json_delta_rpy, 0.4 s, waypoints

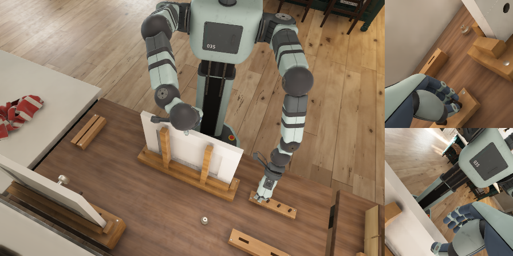R 505 -61 338, 0 -1 -100, -98 18 0, 37, tips 12 15 104, 18 64 106, 4 64 105, -10 64 102. L 577 247 36, 0 0 -100, -97 26 0, 0, tips 12 -34 104, 20 -48 105, 5 -43 104, -8 -34 50. Base. Camera 982 3 1007, -58 -6 -81, -16 99 4

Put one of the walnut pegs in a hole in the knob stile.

{"right": {"position": {"x": 0.1, "y": 0.0, "z": 0.0}, "thumb": {"thumb_x": 0.1, "thumb_y": -0.9, "thumb_z": 0.1}, "index": {"index_x": -0.1, "index_y": -0.1, "index_z": -0.3}, "middle": {"middle_x": 0.0, "middle_y": 0.2, "middle_z": 0.1}, "ring": {"ring_x": 0.0, "ring_y": 0.1, "ring_z": 0.0}}, "left": {"position": {"x": -6.3, "y": -4.6, "z": 33.3}, "rotation": {"roll": -8.4, "pitch": 0.5, "yaw": 7.5}, "thumb": {"thumb_x": 2.4, "thumb_y": -9.4, "thumb_z": -3.9}, "index": {"index_x": -2.1, "index_y": 9.1, "index_z": -3.4}, "middle": {"middle_x": 0.0, "middle_y": 0.9, "middle_z": -0.4}, "ring": {"ring_x": 0.0, "ring_y": -0.5, "ring_z": -1.1}}, "base": {"forward": 0.1, "left": 0.1, "turn_left": 0.0}}
